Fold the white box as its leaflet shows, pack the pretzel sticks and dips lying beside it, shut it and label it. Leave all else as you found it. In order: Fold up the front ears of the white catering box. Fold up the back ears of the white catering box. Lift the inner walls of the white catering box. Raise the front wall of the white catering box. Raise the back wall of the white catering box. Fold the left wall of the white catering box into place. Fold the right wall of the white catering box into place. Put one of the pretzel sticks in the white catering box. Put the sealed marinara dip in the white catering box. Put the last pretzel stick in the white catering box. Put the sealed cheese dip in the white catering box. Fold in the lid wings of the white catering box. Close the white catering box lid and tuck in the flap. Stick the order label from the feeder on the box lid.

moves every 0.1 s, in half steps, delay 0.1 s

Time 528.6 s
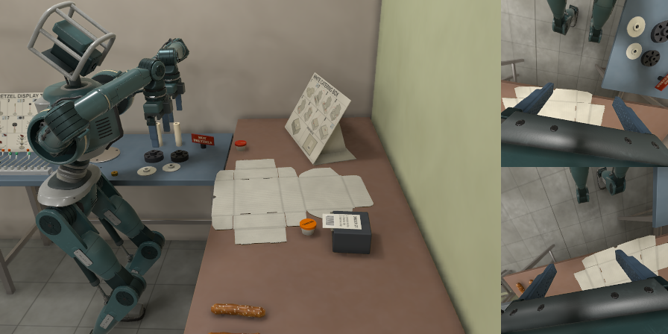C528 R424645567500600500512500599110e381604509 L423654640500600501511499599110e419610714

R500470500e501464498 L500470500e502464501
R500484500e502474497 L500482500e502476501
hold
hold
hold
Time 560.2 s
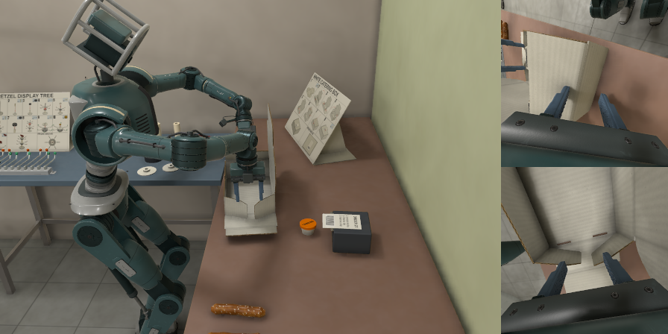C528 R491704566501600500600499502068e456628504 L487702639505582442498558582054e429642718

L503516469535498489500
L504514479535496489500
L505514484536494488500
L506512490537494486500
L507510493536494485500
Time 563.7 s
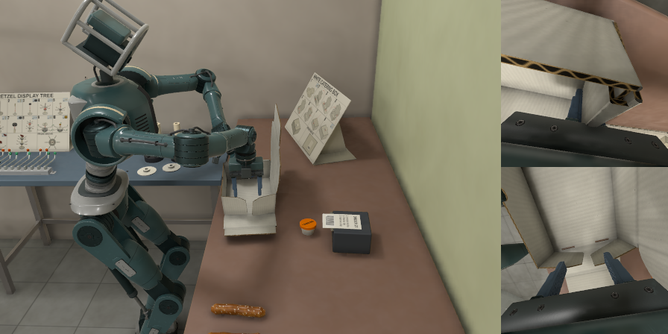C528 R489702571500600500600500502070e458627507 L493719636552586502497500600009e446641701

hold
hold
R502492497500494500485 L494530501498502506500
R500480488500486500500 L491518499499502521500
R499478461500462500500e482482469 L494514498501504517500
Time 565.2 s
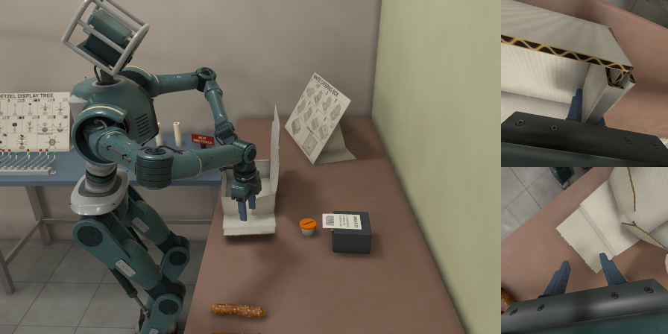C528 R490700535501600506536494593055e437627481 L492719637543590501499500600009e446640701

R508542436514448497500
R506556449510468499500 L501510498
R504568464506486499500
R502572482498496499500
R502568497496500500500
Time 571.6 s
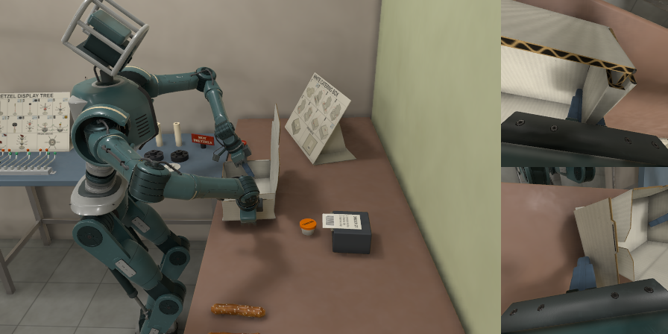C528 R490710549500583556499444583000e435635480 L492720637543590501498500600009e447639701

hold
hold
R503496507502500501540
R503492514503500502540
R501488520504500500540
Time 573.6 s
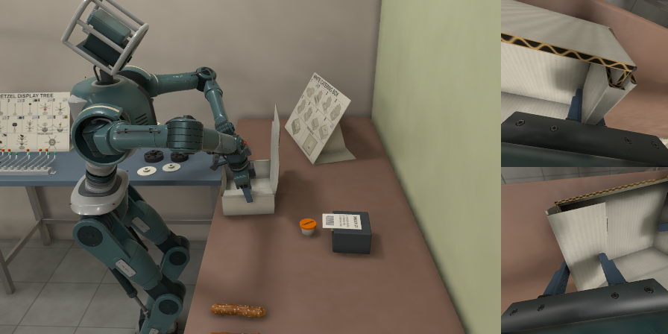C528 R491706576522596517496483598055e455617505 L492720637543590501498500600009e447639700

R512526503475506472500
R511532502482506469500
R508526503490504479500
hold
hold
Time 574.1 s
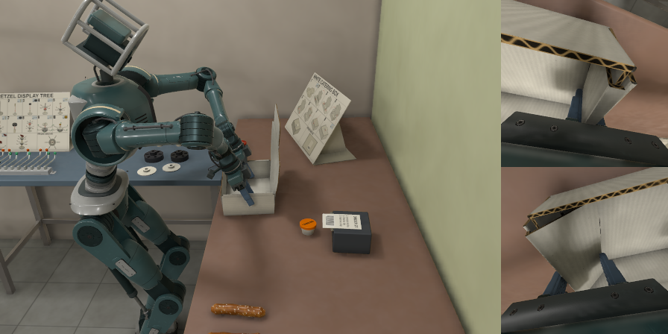C528 R493711577543590500499500600056e461619516 L492720637543590501498500600009e447639700

hold
R503518488500500500490e497520482
R502530478500500500490e494538468
R503540469499500502460
R504544460496502502460
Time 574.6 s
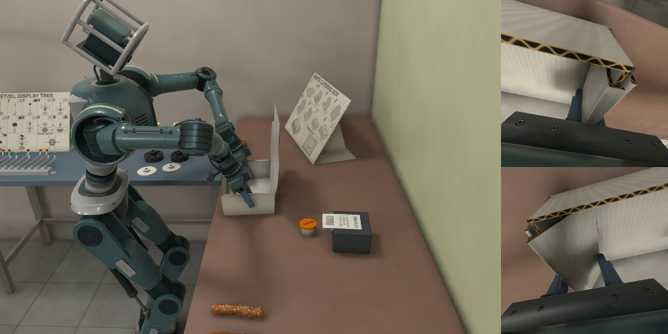C528 R493714576543590502499499600044e461623513 L492720637543590501498500600009e447639700

R504530472497500501468
R504526472
hold
R503524473
hold
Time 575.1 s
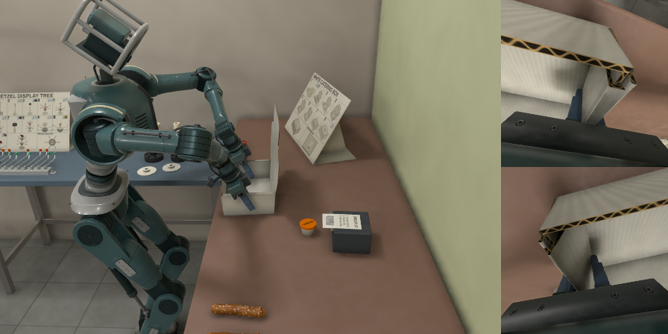C528 R493716574544590504497497600024e460626510 L492720637543590501498500600009e447639700

R503524476
R504532479493504496500
R506542480493504488500
R510552480495502482500
R509556482495502482500
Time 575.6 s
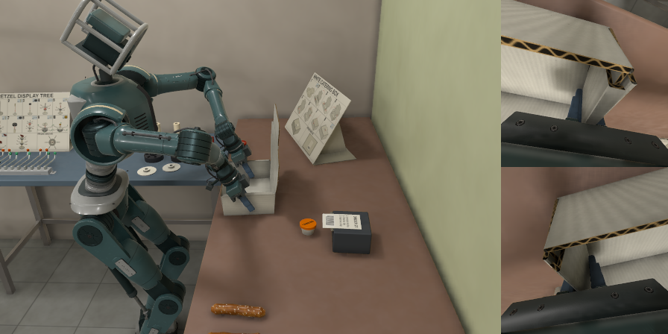C528 R493717573550587503498498600017e460628510 L492720637543590501498500600009e447639700

R509556482494502487500
R505554484497500491500
R506506499502500501500 L506506499
hold
hold
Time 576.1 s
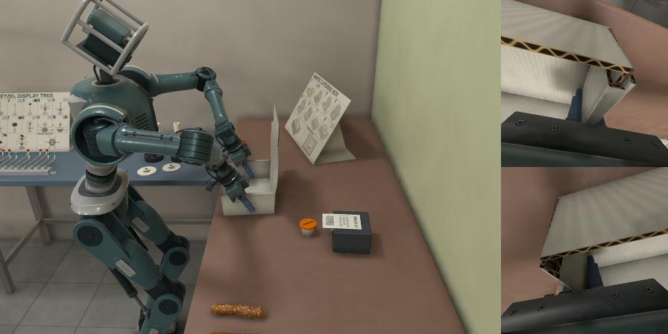C528 R493717573549587501500499600012e460628511 L492720637542591501498500600009e447639700

R506506502501498491500 L504504498500500500500
hold
R506506502
hold
R507512500500498488500
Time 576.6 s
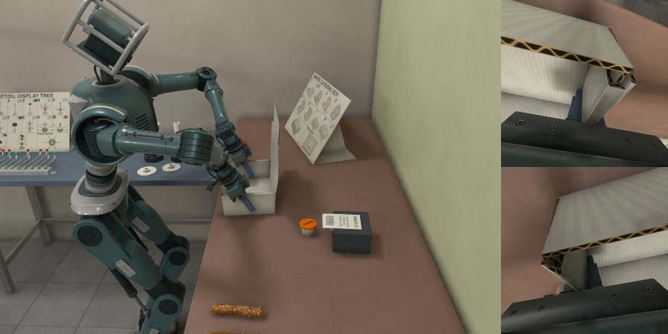C528 R493717573550587500500499600011e460628511 L492720637542591501498499600009e447639700

R509520497500496481500
R512528493502496475492
R511536490501496472500
R509540489502496475500
hold
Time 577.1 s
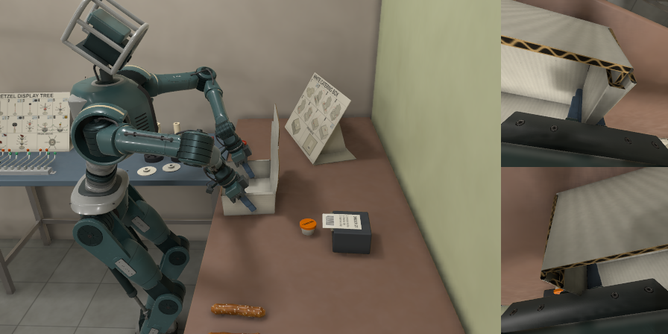C528 R495717573558582500499500600010e460629511 L492720637542591501498500600009e447639700

hold
hold
hold
R504540491500496481500
R505538492501496472500
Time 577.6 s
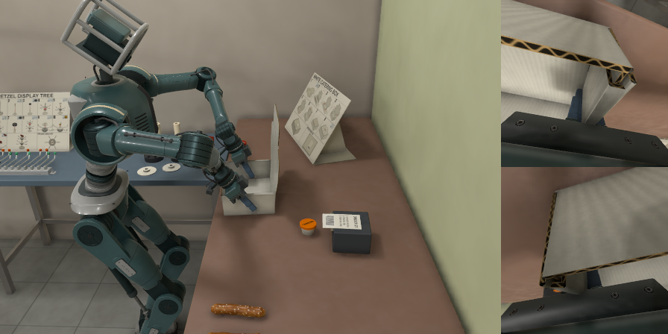C528 R495717572560580501499500600010e460630510 L492720637542591501498500600009e447639700

R504538493502496475500
hold
hold
R497546491500498488500
hold
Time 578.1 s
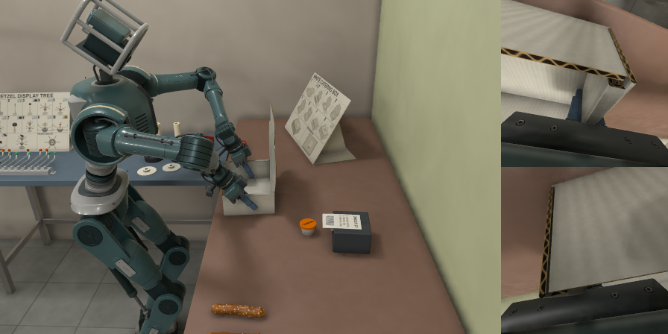C528 R496716572565576501499500600010e460632510 L492720637542591501498499600009e447639700

hold
R497538491500498504500 L513506506500498500500
R494530491499498521500 L522506514499494502500
R497520493498496529500 L531506522499490502500
R506510499497494534500e495492490 L541506529500488500500
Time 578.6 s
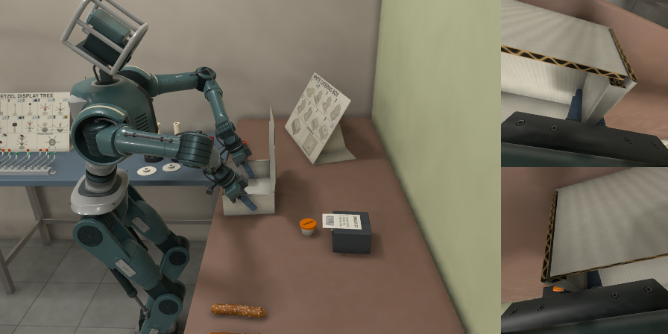C528 R495716572557582501499500600010e460630510 L492720637542591501498500600010e447639700

R536502511501488524500e497496493 L544506535501486498500
R561500520503484514500 L540506538504486498500
R580498527503482507500 L538506536504486498500
R575500527502482504500 L533506530502488497500
R550498518 L520506520
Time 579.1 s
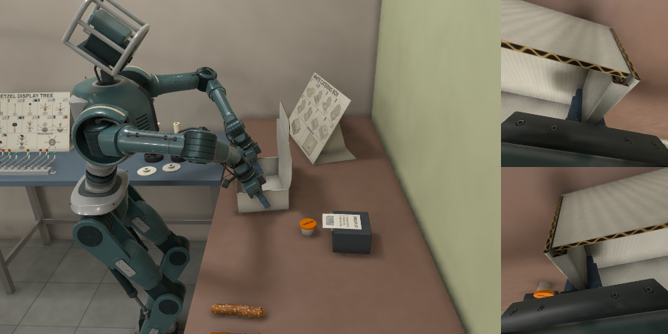C528 R508717578546589504490501599010e462629515 L501720642541591504489500599009e447639700

L510506511
hold
hold
R503500499502500501537 L501504506501502498540
L501502506501502498540
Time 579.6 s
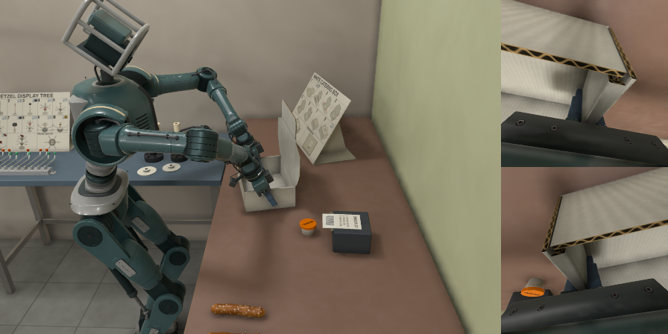C528 R512717579545589506487500599010e463629517 L503720643541591505487500599009e447639700

L501500506501502498540
R500490500 L501494503500500500540
R500444500 L502454501498500499540
R499394497 L500408500498500499540
R496370488503508502500 L498384503500502500534
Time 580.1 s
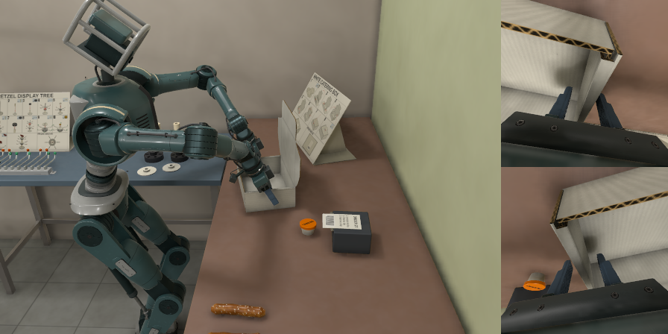C528 R513709579545589507487500599047e462626516 L504713644542591505487500599050e447637701

R492378471508520505500e471432460 L494388510
R489418443518542509500 L484418540500500504500
R483460415524560511500 L472450570500500507500
R478498405526568515500 L462490592499500509500
R479510403526570515500 L459514602498500511500
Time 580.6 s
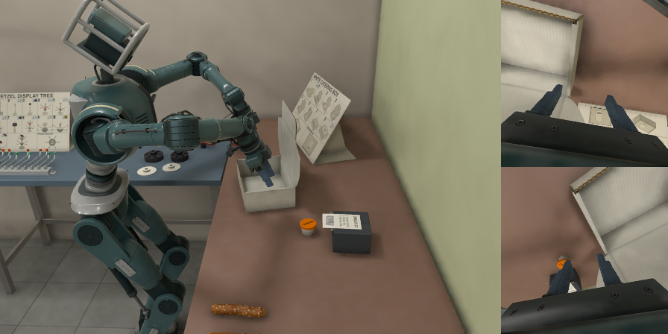C528 R508688563540591504526484595047e451614499 L498692656538592505488500599080e435625714

R479516403525572513500 L455526607500498512500e420506562
R480516402523572512500 L456526610500498512500
R478518401522572514500 L457524608500498512500
R479518403522572514500e450514452 L457524608500500512500
R479516403520574513500 L456524610500500512500
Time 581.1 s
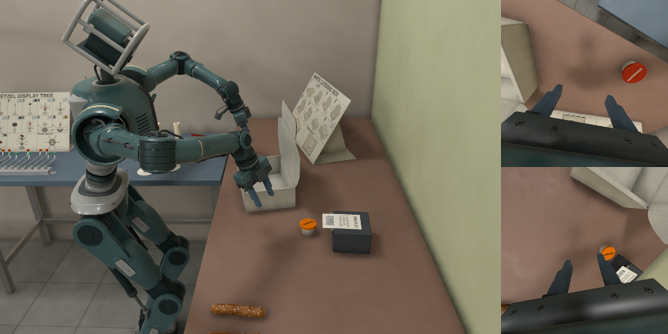C528 R502692537531595501580474555047e438619483 L487698684528596503487500599080e414628728

R479514403519574512500 L458524606500498512500
R479516403516572512500 L463538591500498512500
R480518402516572512500 L471550572499498509500
R482516403514574511500 L483538541
R479514403511574512500 L495514516
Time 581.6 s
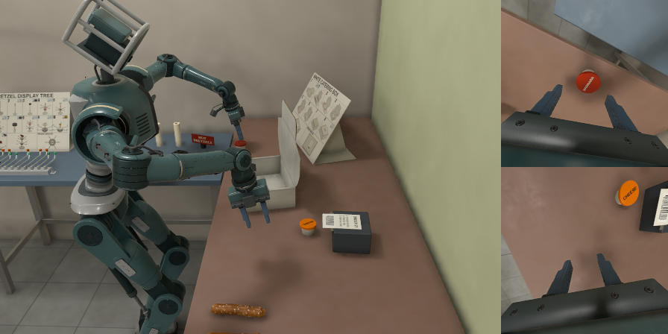C528 R497696512521598499597479490047e425624473 L478707705520598502486501599080e401631732

R479516403511574512500
R481516404510574511500
R481516404510576511500e468506487
R479514403508576510500e473500490
R479514403507574512500e479506491
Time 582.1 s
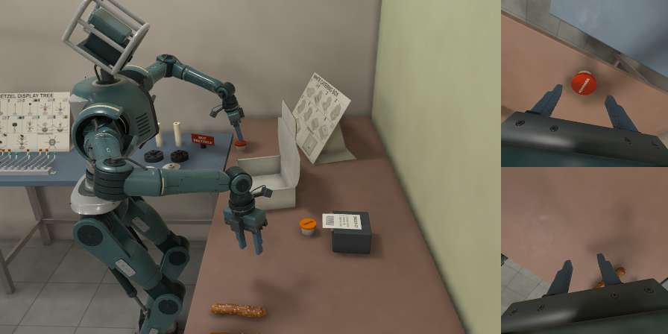C528 R491699490510599498574491433047e417627470 L478708705520598503486500599080e401632732

R481514404505574510500e489508495
R479514403502574511500
R481514407501572510500
R481532414501568510500
R486550429500556507500
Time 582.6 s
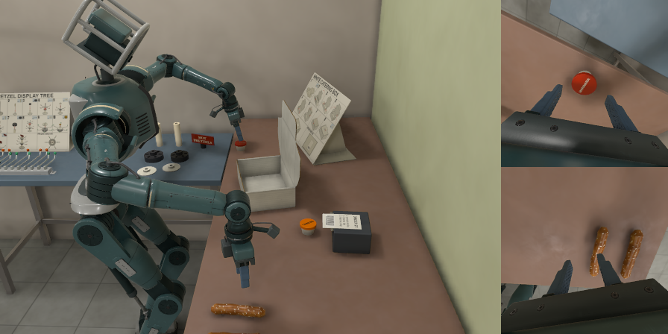C528 R485703465499600499517499401047e414628469 L478707705521598503486500599080e401631732

R492540457500534504500
hold
R501500498
hold
R500502500500502500500
R495518504500512500500
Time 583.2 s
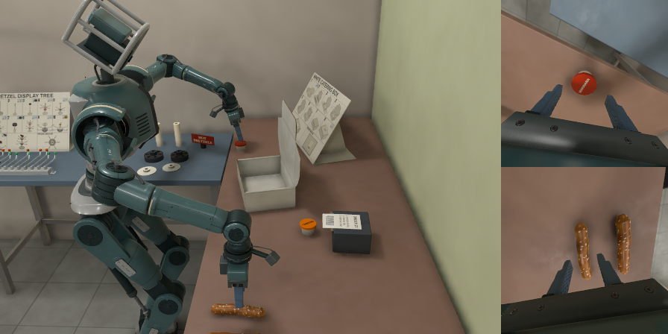C528 R484709457496600500496499400047e416630469 L478707705521598503486500599080e401631732

R491534506500522500500
R492540505500518500500
R497538501
R500538500
R500534500
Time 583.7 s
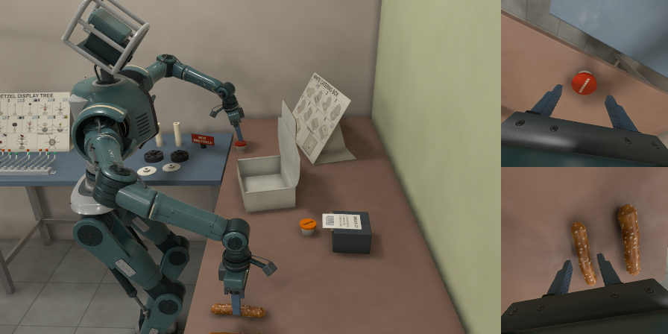C528 R482718458496600500485499401047e418632470 L478707705521598503486500599080e401631732

R500520500
hold
R500500500
R500500500
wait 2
R498500499
R498498499
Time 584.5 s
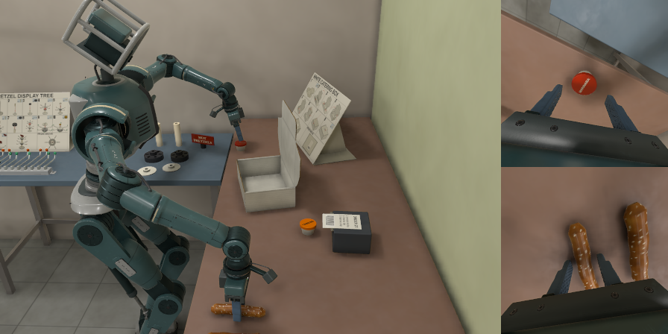C528 R482721458496600500485499401047e419633470 L478707705521598503486500599080e401631732

R498498499
hold
hold
R500500500500500500473 L498516499
L498532499
L498540499
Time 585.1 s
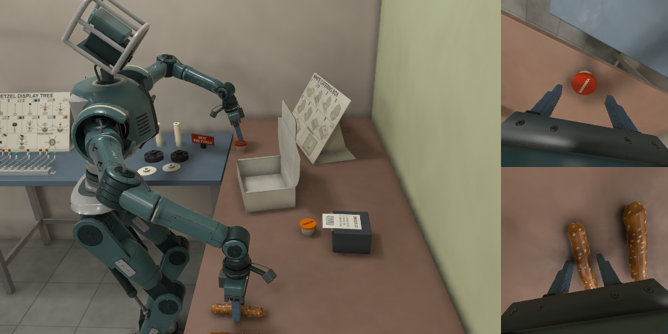C528 R482721458496600500485499401041e419633470 L478708705521598503486500599080e402632732

L499540497
R500498500 L499538497
R500490504500498500497 L498536499
R501460529501490498500 L500524500
R503432552501482498500
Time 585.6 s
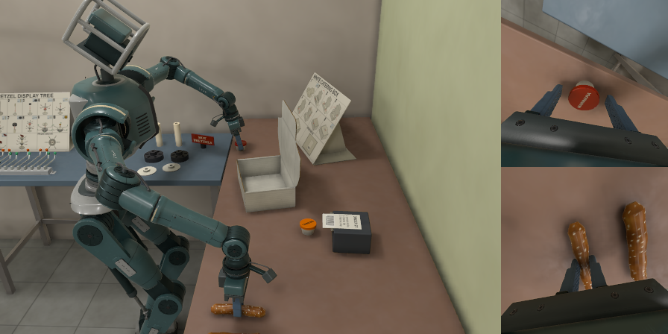C528 R482720458496600500485499401019e418633470 L478719705520598503486500599080e405634731

R502442542500484500500
hold
R499500502
hold
hold
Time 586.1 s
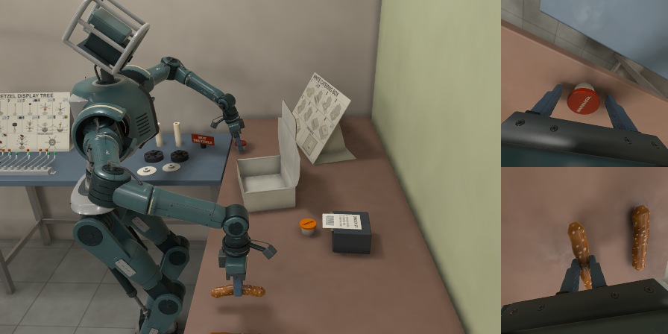C528 R482711466497600500495500400019e414630469 L478720704520598503486500599080e405634731

hold
hold
R505494555501480498500
R507484611501460498500
R507478640500450500500
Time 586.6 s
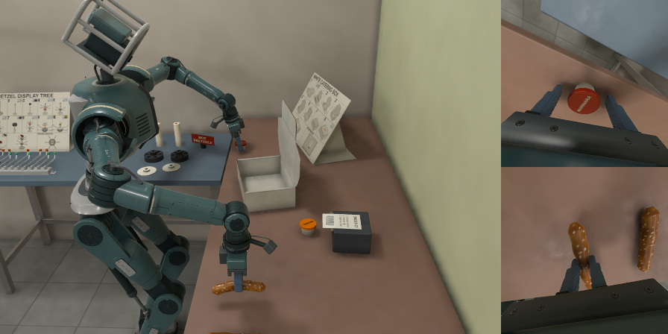C528 R483710473497600500504500400018e414630469 L478720704521598503486500599080e405634731

R504478638500450500500
R506478639501450498500
R506478639501450498500e550480525
R506478639500450500500 Le504492500
R505476636500450500500
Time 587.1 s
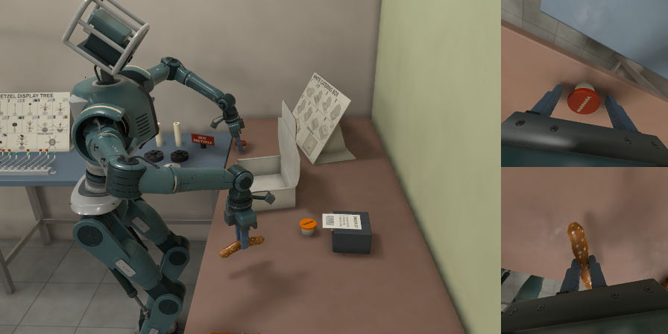C528 R485704509499600499547499412018e423628473 L478720705520598503486500599080e405634731

R505476636500450500500
R505478636500450500500
R507476637500450500500
R508478636500450500500
R508478636500450500500
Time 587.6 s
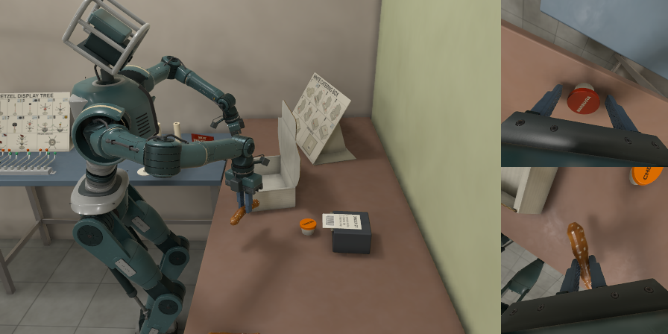C528 R488698545500600497581499442018e443622487 L478720705520598503486500599080e405633731

R508476636499452502500
R507476637499450502500e561484608
R507476637500450500500e552486612
R507476637500450500500e543492615
R508484636500452500500e534504617
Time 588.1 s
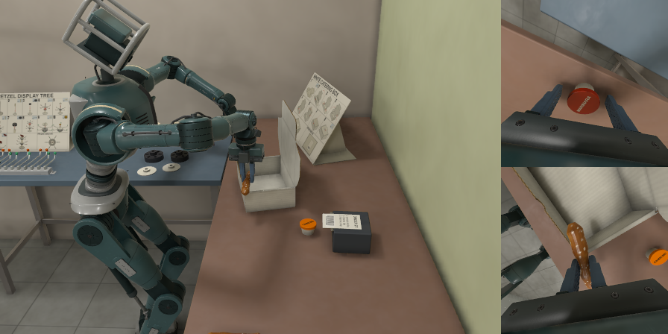C528 R490692581500600497599499483018e460619513 L478720705521598503486500599080e405633731

R508520621500456500500e526520614
R507562600500464500500
R504604560500478500500
R503624525501490498500
R502614504
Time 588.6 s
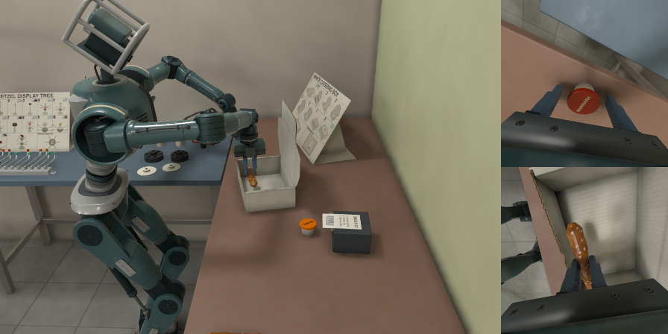C528 R492705605500600496599501514018e467627540 L478720705520598503486500599080e405633731

R501586498
R501546498
R501518498
hold
hold
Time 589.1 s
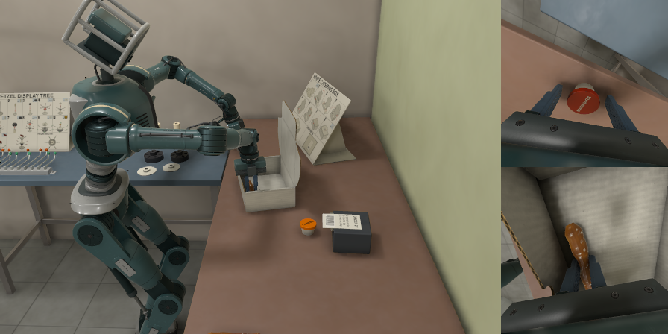C528 R492721605501600496599500514018e467637543 L478720705521598503486500599080e405633731

hold
hold
R500500500500500500516 L500500500500500500468
hold
hold
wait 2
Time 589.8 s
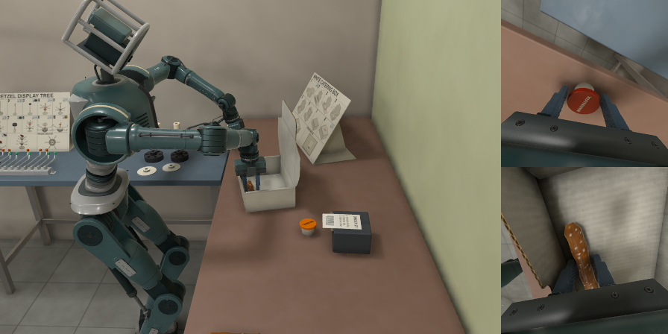C528 R492721605501600496599500514034e466637543 L478720705521598503486500599056e405633731

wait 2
L500500500500500500494
R500470500
R500418500
R499378490500502500500
R497368475500508500500 L500496500
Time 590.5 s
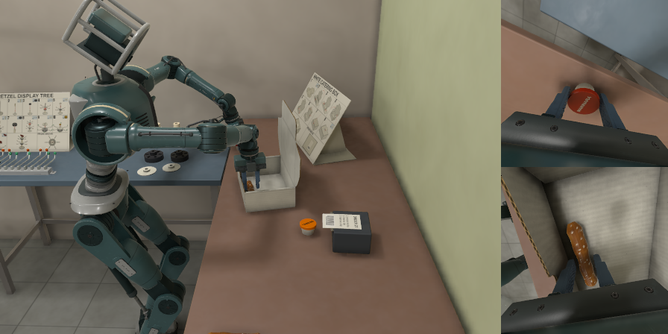C528 R492713605501600497599499515034e467633542 L478720705521598503486500599052e405633731

R496394443500516500500 L504474486
R494438406500528500500e481450407 L515438462
R493476377502538501500 L528424430
R492498364502542501500 L541440398
R493510360500542500500 L547462378
